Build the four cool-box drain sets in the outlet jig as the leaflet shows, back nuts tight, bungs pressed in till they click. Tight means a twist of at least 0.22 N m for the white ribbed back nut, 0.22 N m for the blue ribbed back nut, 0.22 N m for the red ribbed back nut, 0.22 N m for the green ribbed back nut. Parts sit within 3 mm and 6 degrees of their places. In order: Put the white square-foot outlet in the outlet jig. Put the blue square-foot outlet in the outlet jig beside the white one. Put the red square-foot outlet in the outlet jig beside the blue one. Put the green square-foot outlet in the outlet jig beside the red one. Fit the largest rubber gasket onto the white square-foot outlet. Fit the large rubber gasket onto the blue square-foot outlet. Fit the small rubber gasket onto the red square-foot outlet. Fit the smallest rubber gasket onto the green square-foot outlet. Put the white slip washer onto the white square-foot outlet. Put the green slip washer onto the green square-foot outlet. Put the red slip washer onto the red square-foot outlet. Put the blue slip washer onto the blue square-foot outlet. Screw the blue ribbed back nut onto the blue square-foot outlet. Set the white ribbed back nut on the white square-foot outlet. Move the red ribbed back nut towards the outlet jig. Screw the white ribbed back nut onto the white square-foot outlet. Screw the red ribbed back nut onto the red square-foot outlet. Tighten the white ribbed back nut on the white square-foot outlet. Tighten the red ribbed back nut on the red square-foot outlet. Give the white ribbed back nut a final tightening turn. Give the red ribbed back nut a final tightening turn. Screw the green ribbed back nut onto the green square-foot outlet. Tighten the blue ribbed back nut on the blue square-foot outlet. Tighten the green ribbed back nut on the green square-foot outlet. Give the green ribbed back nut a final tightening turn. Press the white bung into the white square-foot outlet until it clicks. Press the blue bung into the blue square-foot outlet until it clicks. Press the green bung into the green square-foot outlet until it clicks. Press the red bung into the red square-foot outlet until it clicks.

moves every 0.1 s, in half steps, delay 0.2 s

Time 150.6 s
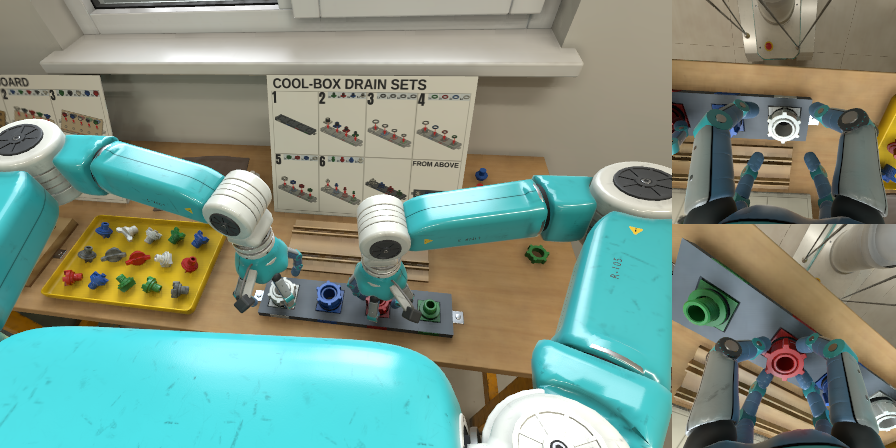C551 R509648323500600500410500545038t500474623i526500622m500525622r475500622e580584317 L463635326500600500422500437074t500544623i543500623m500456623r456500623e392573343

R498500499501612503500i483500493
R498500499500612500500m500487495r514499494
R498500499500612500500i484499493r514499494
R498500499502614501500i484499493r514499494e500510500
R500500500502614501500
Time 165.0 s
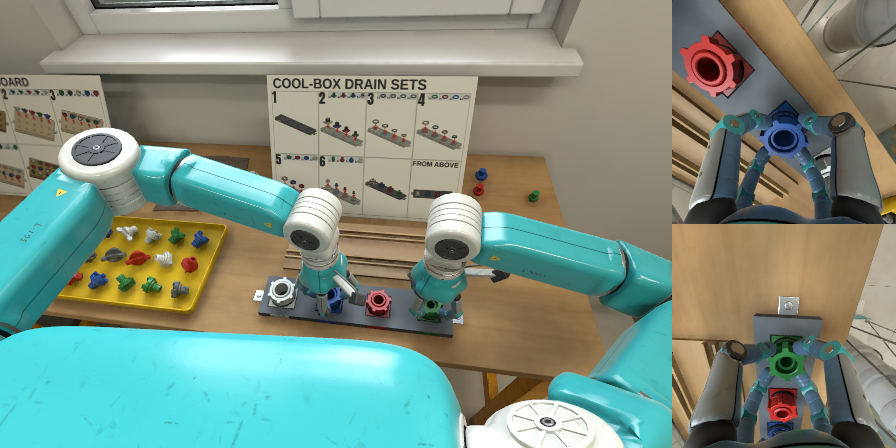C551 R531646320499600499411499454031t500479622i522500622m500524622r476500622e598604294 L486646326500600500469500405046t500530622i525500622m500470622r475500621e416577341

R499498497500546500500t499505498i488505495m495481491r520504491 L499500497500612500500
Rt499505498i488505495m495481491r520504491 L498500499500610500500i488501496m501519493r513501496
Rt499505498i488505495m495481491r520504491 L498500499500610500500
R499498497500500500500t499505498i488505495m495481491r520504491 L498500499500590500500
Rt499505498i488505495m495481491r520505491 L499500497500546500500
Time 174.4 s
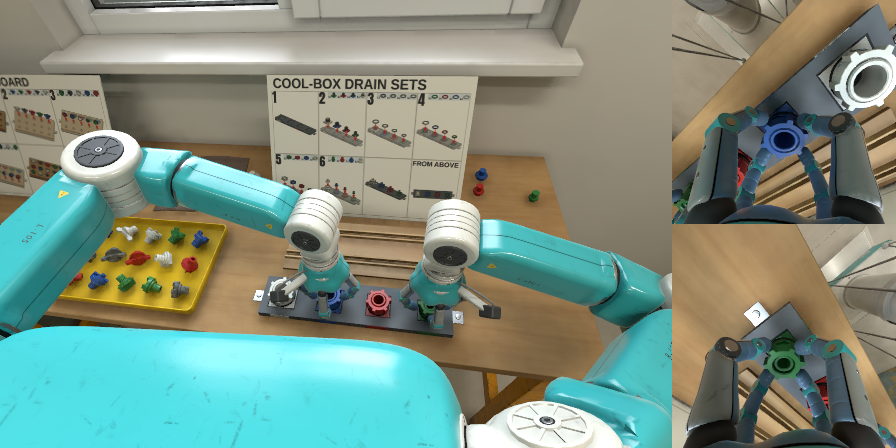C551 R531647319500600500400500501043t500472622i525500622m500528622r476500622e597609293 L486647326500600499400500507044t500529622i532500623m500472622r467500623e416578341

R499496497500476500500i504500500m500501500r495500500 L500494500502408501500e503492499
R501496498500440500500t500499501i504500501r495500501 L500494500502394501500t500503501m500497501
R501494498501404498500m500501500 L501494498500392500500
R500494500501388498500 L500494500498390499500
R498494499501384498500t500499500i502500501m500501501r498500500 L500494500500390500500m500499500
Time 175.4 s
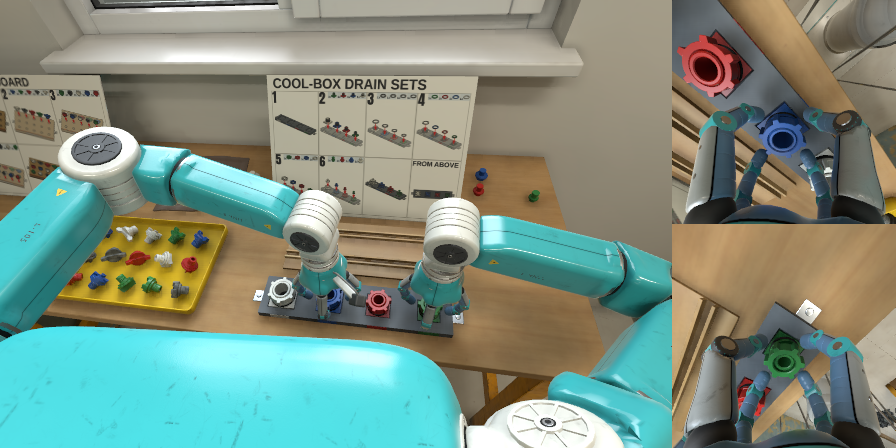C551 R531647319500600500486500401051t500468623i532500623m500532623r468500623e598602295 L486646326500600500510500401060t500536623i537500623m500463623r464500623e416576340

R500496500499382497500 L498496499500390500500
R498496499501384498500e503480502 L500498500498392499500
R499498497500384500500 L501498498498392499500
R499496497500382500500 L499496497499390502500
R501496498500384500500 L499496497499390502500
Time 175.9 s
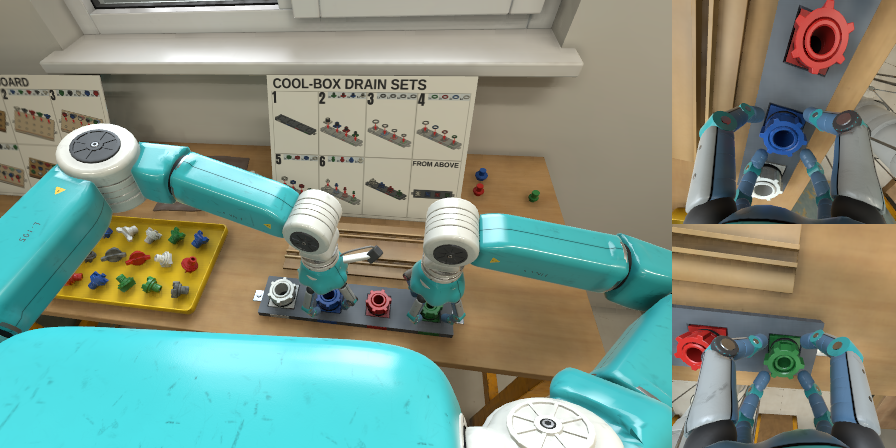C551 R531647320500600500582500442051t500468623i532500623m500532623r468500623e599597295 L486646326501600500591499458060t500536623i537500623m500463623r464500623e416575340

R500496500501384498500 L500496500500390500500
R500498500499384497500 L500496500500390500500
R499496497499382497500 L499496497500392500500e504488498
R499496497498382499500 L499496497500392500500
R499496497500384500500 L501496498500390500500
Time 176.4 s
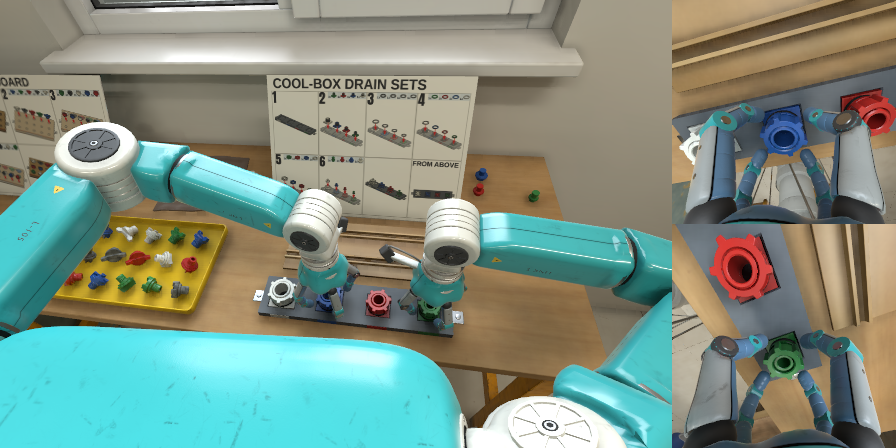C551 R531647320500600500588500547051t500468623i532500623m500532623r468500623e599594296 L486646326500600500583500556060t500536623i537500623m500463623r464500623e416574340

R500498500500384500500 L500498500499390502500
R500496500501384498500 L500496500499392502500
R500496500501384498500 L499496497500390500500
R499496497499382497500 L499498497500390500500
R501496498499382497500 L501498498500392500500
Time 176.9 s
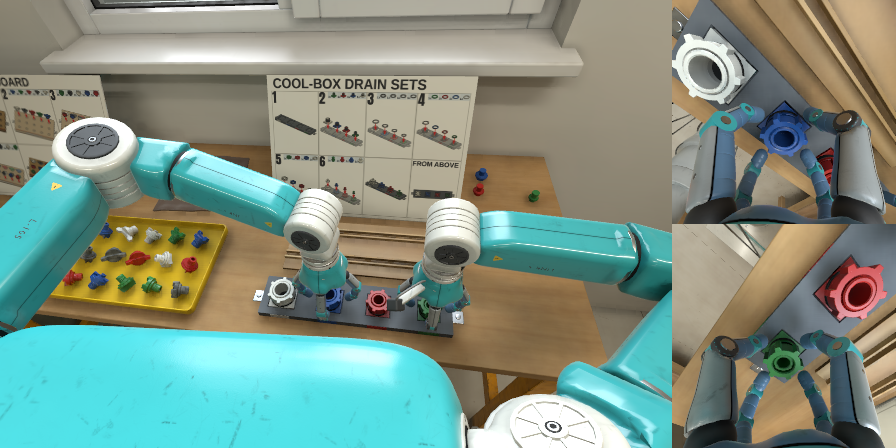C551 R531647320500600501498499600051t500468623i532500623m500532623r468500623e599591296 L486646326500600500494500600060t500536623i537500623m500463623r464500623e417572340

R500496500498384499500 L501496498498390499500
R499498497498392499500 L499496497498398499500e501486498
R499498497500432500500 L498496499500438500500
L500496500500478500500
R500496500500496500500
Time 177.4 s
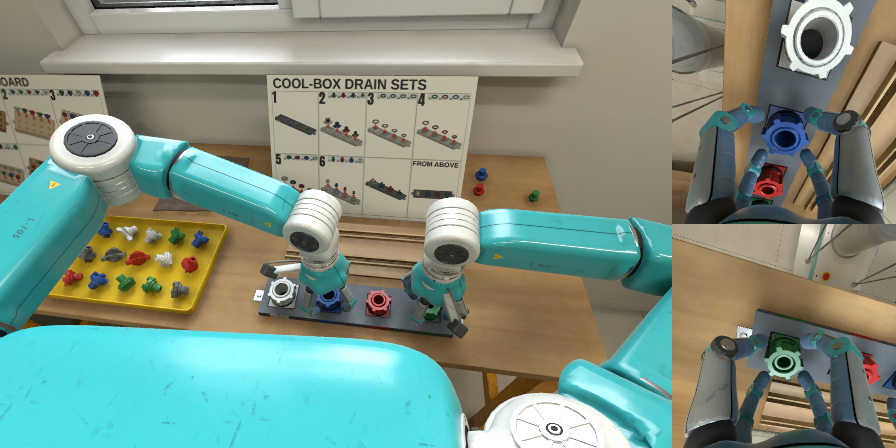C551 R531647319500600500413500550051t500468623i532500623m500532623r468500623e599589296 L486646326501600500415501552060t500536623i537500623m500463623r464500623e417570340

hold
hold
R499494497501502498500t500504500i496500500m500495500r504500500 Lt500496500i496500500m500504500r504500500
R499494497501504498500t500512500i488500500m500489500r511500500 Lt500488500i488500500m500512500r511500500
R499496497500506500500t500509500i491500500m500491500r509500500 L498496499502502501500r511500500
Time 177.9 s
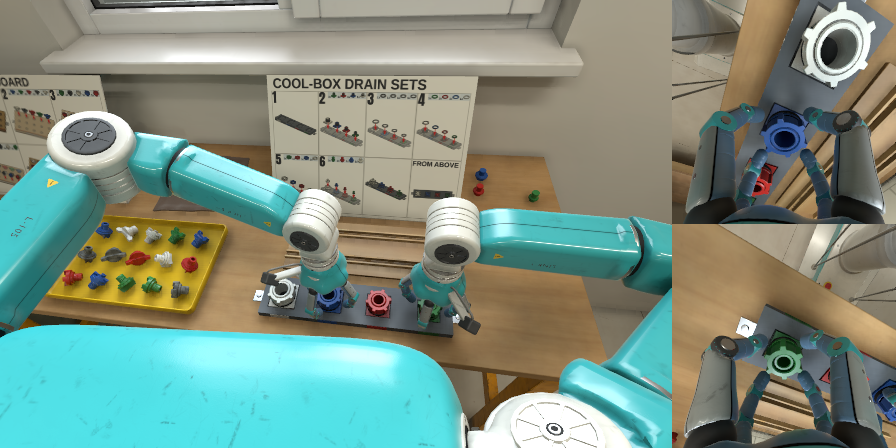C551 R531647319500600500411500546051t500468623i532500623m500532623r468500623e599589297 L486646326501600500413501548060t500536623i536500623m500463623r464500623e417570340

R501498498502516501500t500504499i493500498m500493498r506500499 L499496497501502503500t500496499i494500499m500506499r506500499
R501498498502552501500t500506496i487500494m500488494r512500495 L501498498501506503500t500493496i491500496m500513495r510500496
R499500497500590500500t500511494i480500491m500481491r520500491 L501498498500516500500t500487494i485500493m500521491r516500493
R498500499499606502500i480500491m500484492 L499498497500552500500r515500494
R499500497499608502500m500486494 L499498497500590500500i487500495
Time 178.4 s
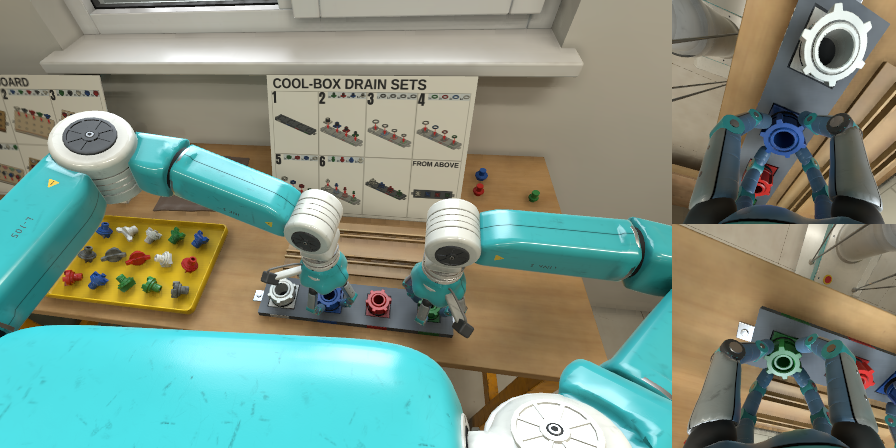C551 R531647319500600501428500570031t500477622i525500623m500522622r474500623e599590296 L486646326499600500414499552046t500529623i526500622m500469623r474500622e418570339

R499500497502610501500 L499500497503606499500i488500496
R499500497502610501500 L499500497503610499500m500519493
R499498497501610503500 L499500497500610500500
R499498497499610502500 L499500497500610500500
R499500497499608502500 L499500497500610500500
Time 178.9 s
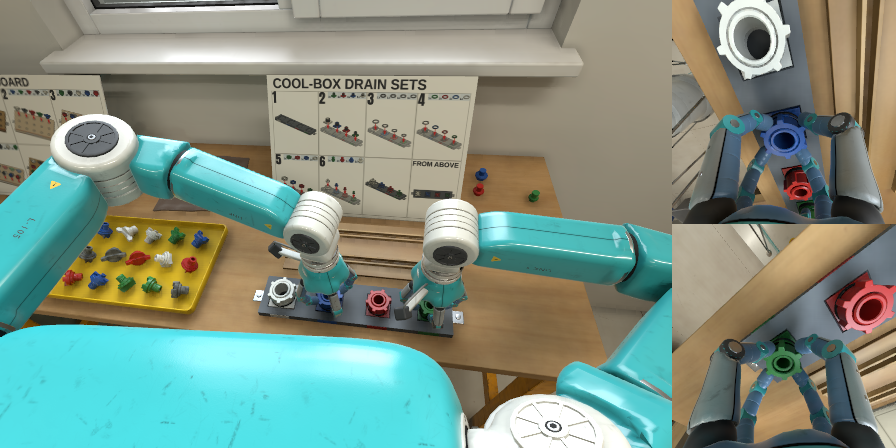C551 R531647320500600500522500597030t500478621i525500623m500521621r475500622e599594296 L486647326500600501484499599045t500529623i525500621m500470623r474500622e417572340

R499500497502608501500 L499500497500610500500
R499498497502610501500e499508497 L499500497501608498500
R499498497501610503500 L498500496501608498500
R499498497501610503500 L498500496502610501500
R499498497500608500500t500509497i481499492m500487495r518499492 L499500497502610501500
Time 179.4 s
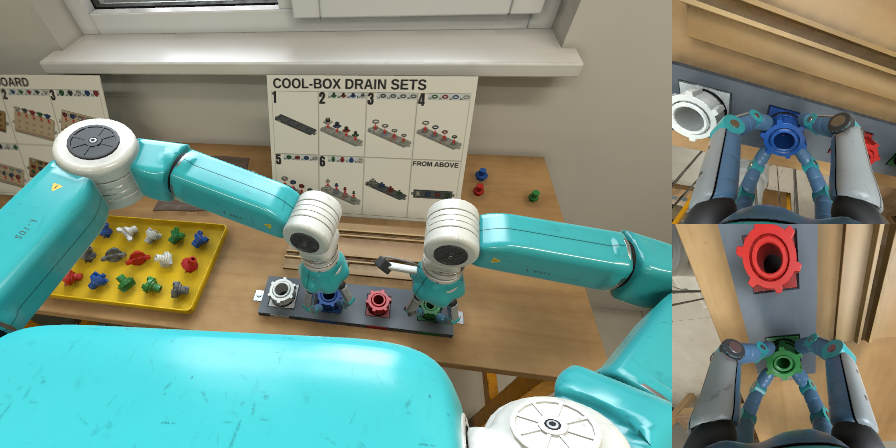C551 R531647319500600500595500531030t500478621i525500623m500521621r475500622e599597295 L486647326501600501576499565046t500529623i525500621m500470623r474500622e416574340

R498498499500608500500i481499492r518499492 L498500496500610500500
R498498499502610501500i481498491r518498492 L498500496500610500500
R498498499502610501500t500509496i480498491r518498492 L497500498500610500500
R498500499499610502500i480498491r518498492 L497500498500610500500
R498498499501610503500i480498491r518498492 L497500498500610500500r513501495
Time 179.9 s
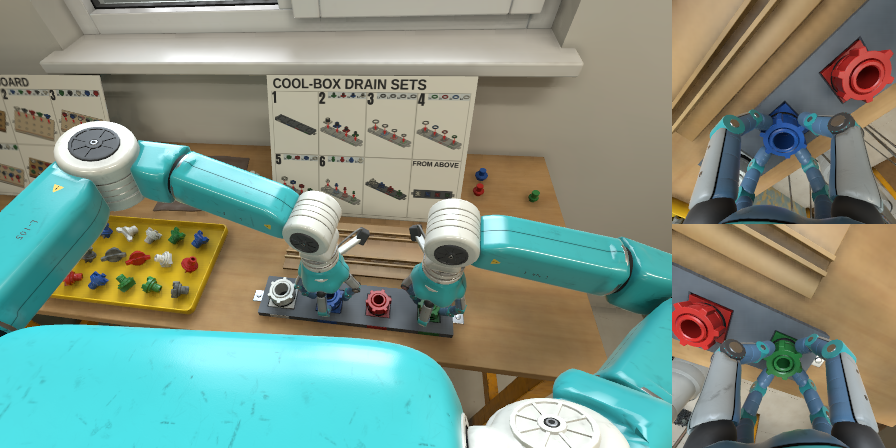C551 R531648319499600500576501435030t500478622i525500623m500521622r475500622e598601294 L486647326501600500594499467046t500529623i525500622m500470623r475500622e416575340

R498498499502608501500i481498491r518498492 L498500499500610500500
R498498499500608500500i481498491m501488495r518498492 L498500499500610500500
R498498499500610500500i481498491m501488495r518498492e496514499 L498500499500610500500
R498498499502610501500i480498491m501488495r518498492e501492503 L498500499500608500500
R500498500502610501500i480498491m501488495r518498492 L498500499500604500500
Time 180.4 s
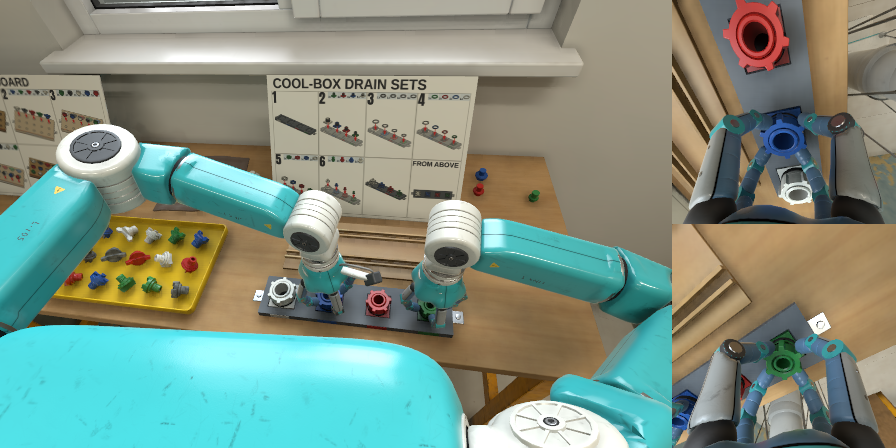C551 R531648319499600500483500401030t500478622i525500622m500521622r475500622e597605293 L486647326501600499520499402046t500529623i525500622m500470623r475500622e416576340

R500498500499610502500i480497491m501488495r518497492e500504500 L498500499500580500500
R500498500499610502500i480497491m501488495r518497492 L498500499500552500500
R500498500500608500500i480497491m501489495r518497492 L498500499500540500500
R501498498502602501500i480497491m501489495r518497492 L498500499500536500500
R501498498502564501500i480497491m501489495r518497492 L498500499500526500500
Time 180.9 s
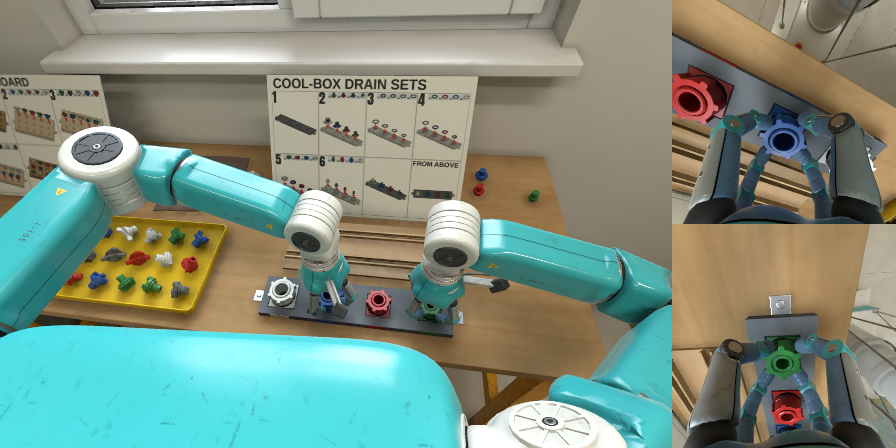C551 R531648319500600500407500464030t500477622i525500622m500521622r475500622e597607293 L486647326500600499448500414046t500529623i525500622m500470623r474500622e416576340

R501498498500522500500i480497491m501489496r518497493 L498500499499516502500
Rt500510496i480497491m501489496r518497493 L498500499499514502500
Ri480497491m501489496r518497493 L498500499502514501500i488501495r512501495
R501498498500500500500i480497491m501489495r518497492 L498500499502512501500
Ri480497491m501489495r518496492 L501498498500498500500
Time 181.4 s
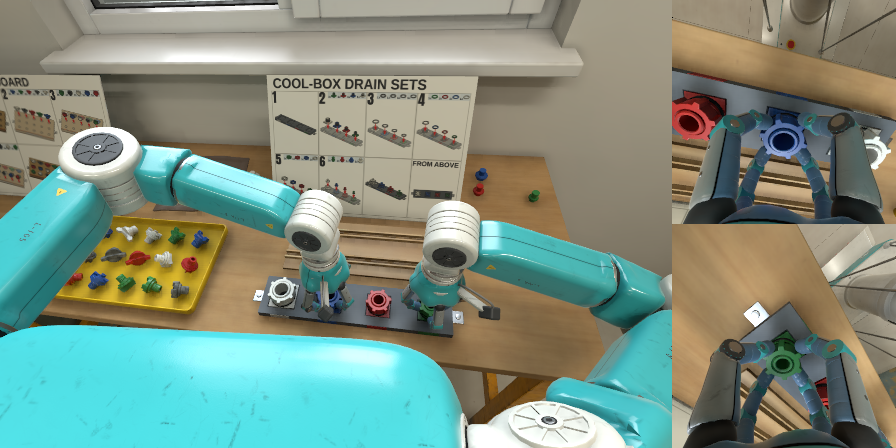C551 R531648319500600501400500502030t500478622i525500622m500521622r475500622e597608293 L486647326500600499432499427045t500529623i526500622m500470623r474500622e416577340

Ri480496491m501489495r518496492
Ri480496491m501489496r518496492
Ri480496491m501489496r518496492 Lt500487495i488501496r513501496
Ri479496491m501489496r518496492
Rt500508497i483497493m501491497r515497494 Lt500489496i491501497m500516494r510501497
R500498500500498500500t500503499i493499498m500497499r506499498 L500498500500496500500t500496499i496500499m500506498r504500499
Rt500499500i501500500m500501500r499500500 L500498500500492500500t500501500i501500500m500499500r499500500
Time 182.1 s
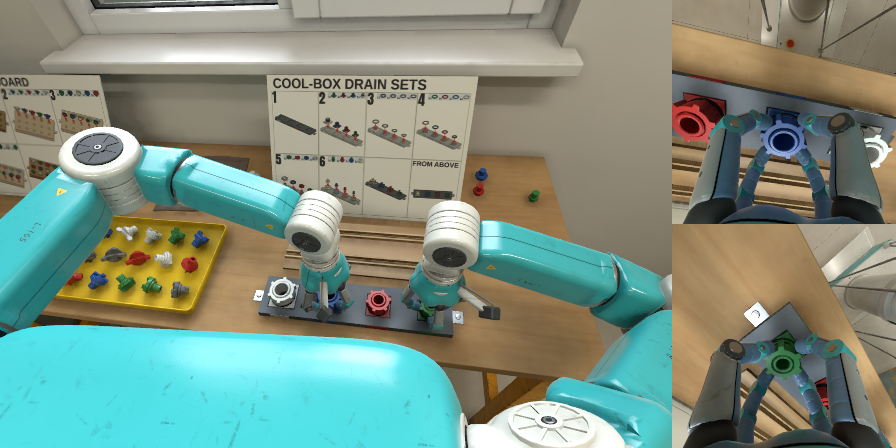C551 R531648319500600501400500502030t500478622i525500622m500521622r475500622e597608293 L486647326500600499432500426045t500529623i525500622m500470623r474500622e416577340

R501496498500498500500t500498500i502500500m500502500r498500500 Lt500502500i502500500m500498500r498500500
R499496497500496500500t500497500i503500500m500503500r497500500 L500496500500498500500t500503500i503500500m500497500r497500500
R498496499500488500500t500496500i504500500m500504500r497500500 Lt500504500i504500500m500496500r496500500
R498496499500478500500t500493500i505500500m500509500r495500500 L499494497t500510500i512500501m500491500r488500501
R500496500500444500500t500494501m500510501r496500501 L499486497i512500501
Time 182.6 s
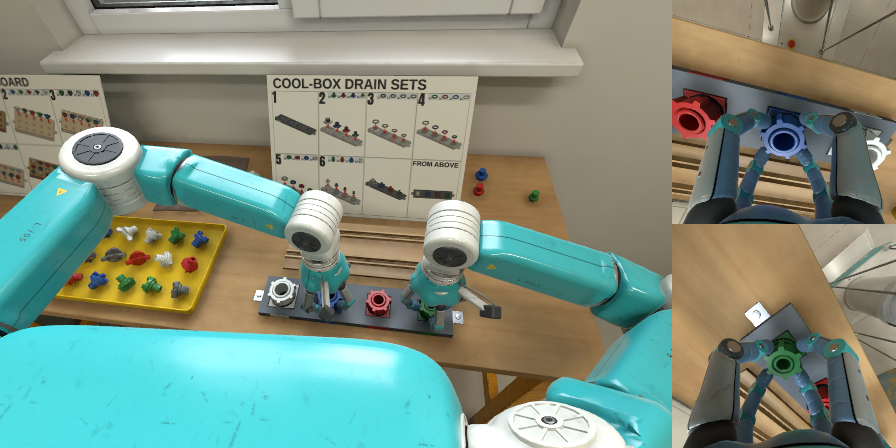C551 R531648319500600500400500499035t500475622i528500623m500524622r472500622e597608293 L486647326500600499435500424052t500532623i528500622m500467623r472500622e416577340

R500496500501406498500i502500500m500506501 L501476498t500506500i510500501r490500501
R501496498499388497500t500498501 L500466500
R499496497498386499500 L497460501500498500500
R498496499498384499500 L484468521502482501500
R500496500498384499500 L465482546503460499500i501500500
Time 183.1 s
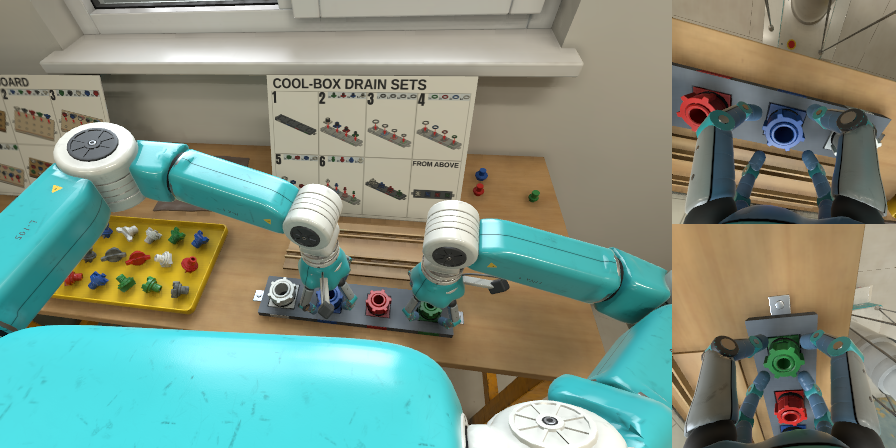C551 R531648319500600500427500432051t500468623i532500623m500533623r467500623e598604294 L486642326500600499435500424068t500541623i540500623m500459623r459500623e415573340

R500496500500384500500 L449492572507440497500
R499496497500384500500 L436498587509426494500
R499496497500384500500 L432498594508418491500
R498496499501384498500 L427496598509416487500
R500496500501382498500 L424494598510418485500
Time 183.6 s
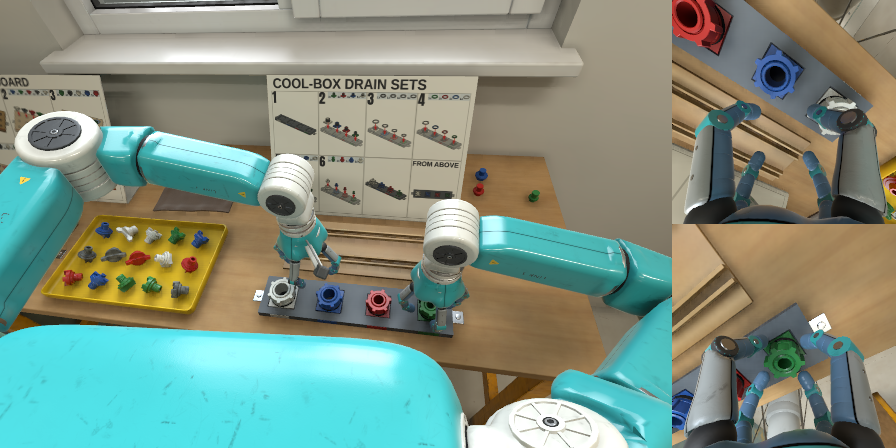C551 R531648319500600500527500404051t500468623i532500623m500533623r467500623e598600295 L474639344503600505481505402069t500541623i541500623m500459623r459500623e399571342

R501496498498384499500 L423496596509420482500
R501496498498384499500 L423496596508424477500
R498496499500384500500 L422496597507428474500
R498496499500384500500 L422498597505430474500
R501498498500384500500e501480503 L424500598500430474500
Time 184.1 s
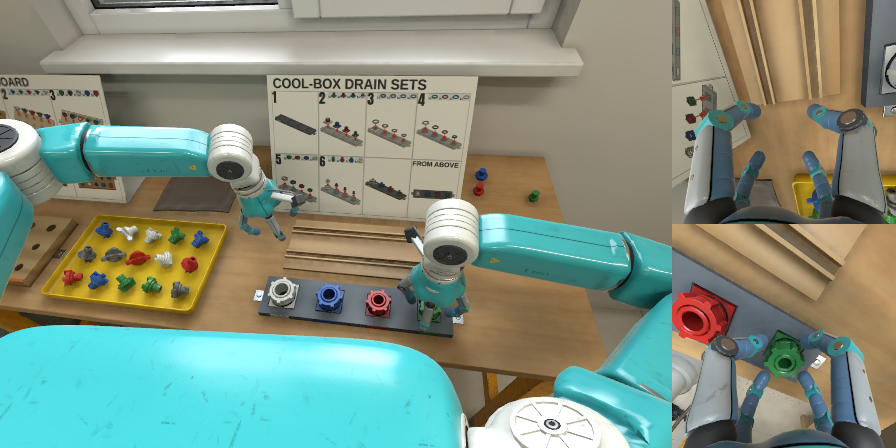C551 R531647319500600500598500480051t500468623i532500623m500533623r467500623e599596296 L454639371513598517555508417069t500541623i541500623m500459623r459500623e377573340

R501498498501384498500 L432500601496426476500
R498496499501384498500 L444502604494418480500
R501496498498386499500 L466504600490414486500
R501496498498388499500 L486502591487414491500
R501498498500386500500 L502504573488422497500
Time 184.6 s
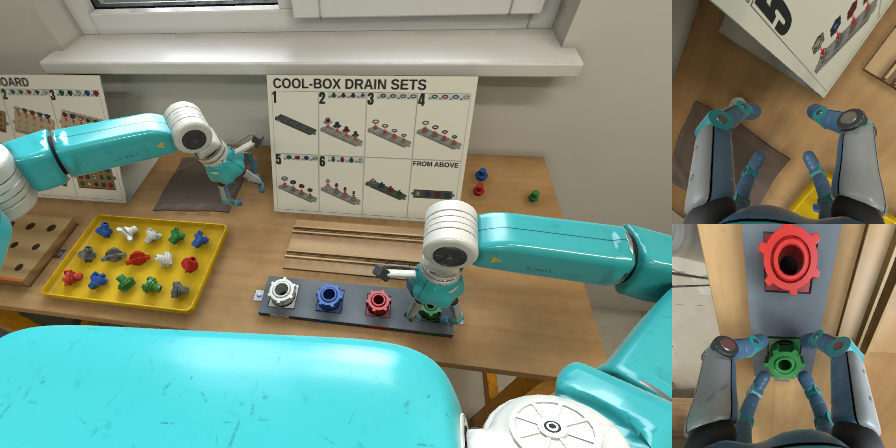C551 R530648319500600500563500578051t500468623i532500623m500533623r467500623e599592296 L436640400517595526596490475069t500541623i541500623m500459623r459500623e375578340

R501496498500384500500 L514510552492436502500
R501496498498384499500 L514506526495462504500
R498498499499384497500 L507500507498486503500
R498498499501384498500
R498496499500388500500
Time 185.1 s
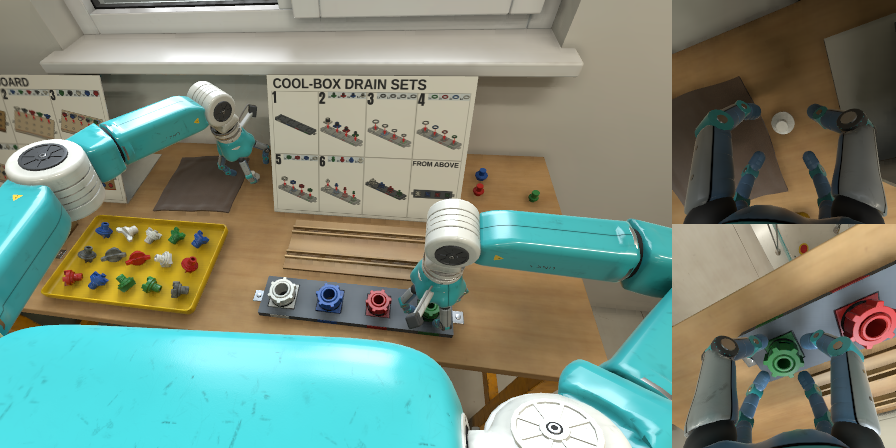C551 R531648319500600500460500592051t500468623i532500623m500533623r467500623e599589297 L437642415504597523594488531069t500541623i541500623m500459623r459500623e395582343

R499496497498424499500
R499498497500468500500
hold
hold
R501496498500502500500t500502500i498500500m500497500r503500500 L498512499501500498500t500498500i498500500m500502500r502500500
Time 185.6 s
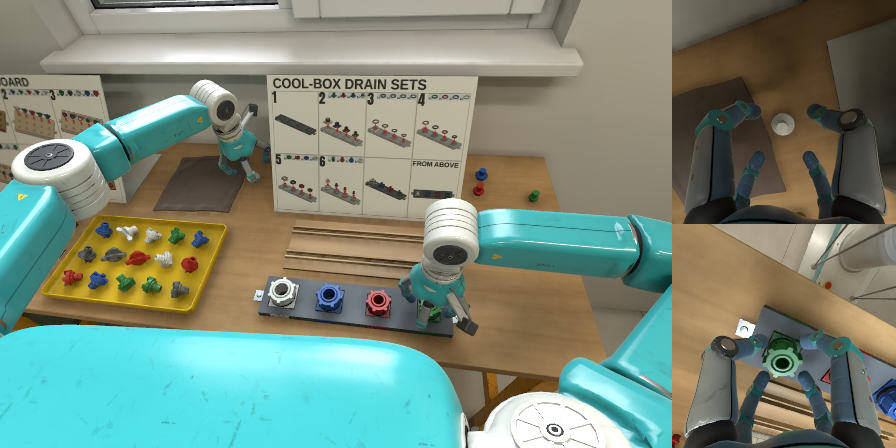C551 R531648319500600500411500547051t500468623i532500623m500533623r467500623e599588297 L437642415504597523594489531069t500541623i541500623m500459623r459500623e395582343

R503496499500504500500t500511500i490500500m500489500r511500500 L495526497t500489500i489500500m500511500r511500500
R503498499500508500500t500502499i497500499m500496499r504500499 L496532499t500488500i488500500m500512500r512500500
R501498498500518500500t500507498i489500497m500489497r511500497 L499528504502498501500t500488500i488500500m500512500r512500500
R500500500500552500500t500511495i484500494m500483493r516500493e499500502 L501516503t500488500i488500500m500511500r512500500
R500500500500590500500t500514495i482500493m500481492r518500492 L500502500t500499500i497500500m500502500r503500500
